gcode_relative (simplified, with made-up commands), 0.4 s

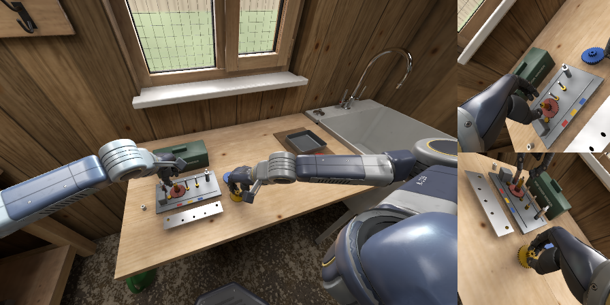R 408 -162 27, 0 0 -100, 85 53 0, 8, tips 15 36 124, 23 61 125, 6 57 124, -10 43 56, -22 42 51. L 490 53 97, 0 0 -100, -94 34 0, 25, tips 15 -26 125, 24 -67 126, 6 -67 125, -10 -40 66, -21 -39 59. Base. Head -18 43. Camera 112 -27 538, 69 -23 -69, -31 -95 0

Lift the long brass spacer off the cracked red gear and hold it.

T1 G91 G1 X-0.3 Y0.0 Z-3.4 A0.0 B0.0 C0.0 S0.0
T2 G91 G1 X0.6 Y-0.1 Z-0.7 A0.0 B0.0 C0.0 S25.4
